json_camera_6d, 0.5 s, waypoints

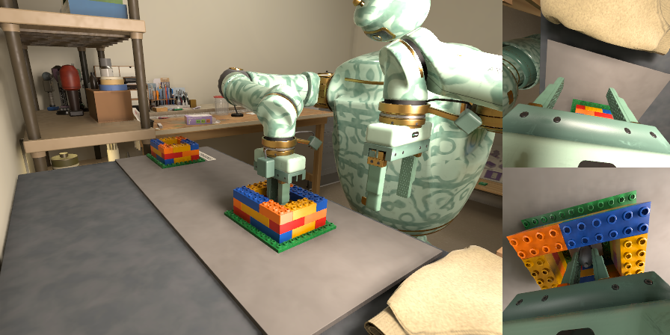R 57 84 654, 1 95 30, 59 24 -77, 21. L 229 47 500, -1 95 30, -81 17 -56, 80. Base. Camera 323, 0 -95 -30
{"right": {"position": [0.057, 0.084, 0.654], "rotation": [0.809, -0.183, 0.559, 0.588, 0.241, -0.772], "gripper": 0.021}, "left": {"position": [0.229, 0.047, 0.500], "rotation": [0.585, 0.249, -0.772, -0.811, 0.171, -0.560], "gripper": 0.080}, "base": [0.000, 0.000, 0.000]}

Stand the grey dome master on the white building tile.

{"right": {"position": [0.057, 0.086, 0.655], "rotation": [0.809, -0.182, 0.559, 0.588, 0.241, -0.772], "gripper": 0.033}, "left": {"position": [0.229, 0.040, 0.498], "rotation": [0.585, 0.249, -0.772, -0.811, 0.172, -0.560], "gripper": 0.080}, "base": [0.000, 0.000, 0.000]}
